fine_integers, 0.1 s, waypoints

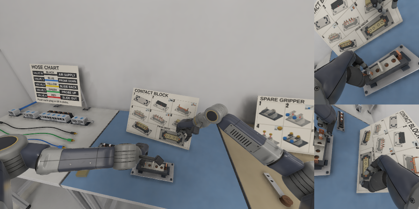R 560 -149 102, 0 0 -100, 71 71 0, 8, tips 15 30 125, 15 63 126, 7 44 74, -10 40 66, -21 39 59. L 467 49 50, 3 -1 -100, -98 21 -3, 1, tips 15 -34 124, 16 -56 126, 6 -45 63, -10 -42 56, -22 -42 51. Base. Camera 124 -3 573, 86 -2 -52, -3 -100 0
55964,-14941,10227,-12012,-29020,-45,832,1500,2994,12478,1515,6296,12563,670,4355,7424,-957,4002,6617,-2115,3889,5914,46652,4916,4984,-19633,24297,-368,146,1509,-3397,12389,1634,-5584,12557,621,-4500,6322,-1038,-4228,5581,-2202,-4197,5052,0,0,0

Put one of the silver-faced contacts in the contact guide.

55959,-14958,10211,-12013,-29023,-40,863,1489,2984,12479,1504,6268,12555,666,4359,7439,-965,4004,6552,-2093,3891,5916,46682,4939,4693,-19633,24296,-370,46,1601,-4459,12072,1808,-4460,12160,616,-4443,6335,-1059,-4251,5557,-2164,-4196,5045,-46,-25,1
